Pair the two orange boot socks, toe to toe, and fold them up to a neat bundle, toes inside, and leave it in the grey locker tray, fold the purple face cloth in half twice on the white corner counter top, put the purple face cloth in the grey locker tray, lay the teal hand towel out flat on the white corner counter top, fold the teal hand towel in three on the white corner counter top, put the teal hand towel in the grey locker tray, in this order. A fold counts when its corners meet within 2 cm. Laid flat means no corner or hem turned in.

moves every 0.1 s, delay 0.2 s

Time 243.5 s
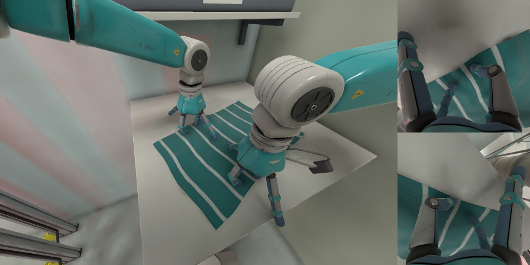C542 R529572290500600500405500468037t500474623i593500611m500524622r405500609e600504292 L495572337498600505558497581037t500526623i596500609m500476622r407500612e448491288 E494542

Rt500500501 L500502500
Rm500503502 L500503500m500497502
hold
hold
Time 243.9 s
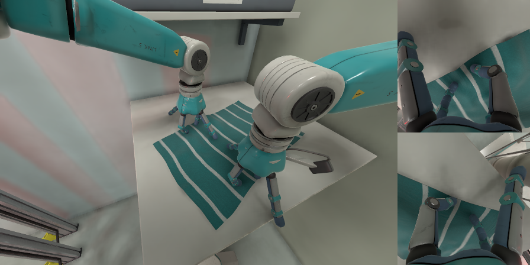C542 R529572290500600500405500468037t500474623i593500611m500525622r405500609e600504292 L495572337498600505558497581037t500526623i596500609m500475622r407500612e448491288 E494542

R501503499
Rm500503502 Lm500496503
Rt500505500m500498501 Lt500495500m500501502
R501502499m500496501 Lm500503501
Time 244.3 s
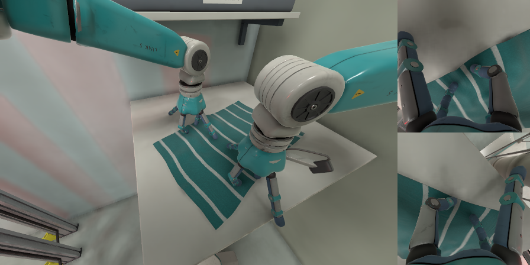C542 R529572290500600500405500468037t500474623i593500611m500525623r405500609e600504292 L495573337498600505558498581037t500526623i596500609m500475622r407500612e448491288 E494542

Rt500506500m500496500e501507496 Lt500494500m500504501
Rt500505500m500495500 Lt500495500m500503501
Rt500505500m500496500 L500502499t500495500m500503501
R501501499t500505500m500496500 Lt500495500m500503501
